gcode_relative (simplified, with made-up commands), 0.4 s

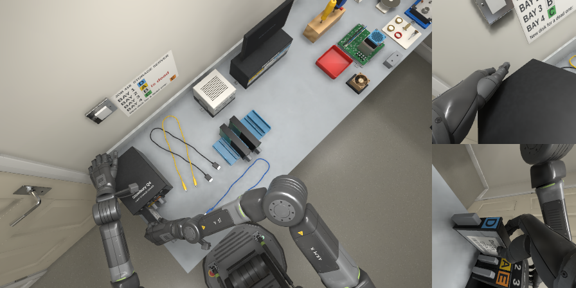R 471 166 108, 59 15 -79, -17 98 6, 21, tips 14 32 124, 23 68 125, 7 69 125, -10 43 56, -22 42 51. L 735 202 107, 30 -14 -94, -95 1 -30, 0, tips 65 -96 80, 23 -80 105, 5 -84 111, -13 -78 106, -32 -69 91. Base. Camera 420 -52 1069, 19 -12 -97, -54 -84 0

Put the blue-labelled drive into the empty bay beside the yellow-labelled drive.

T1 G91 G1 X9.8 Y2.4 Z0.4 A0.0 B0.0 C0.0 S6.2
T1 M100 (thumb) 2.0 0.5 -0.7
